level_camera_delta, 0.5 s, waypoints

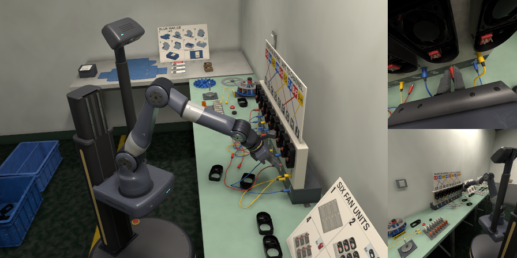R 280 835 1150, 66 75 3, 5 0 -100, 11. Base. Camera 956, -3 49 87, 100 6 0

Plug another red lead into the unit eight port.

R499500499500500500489 B500499500
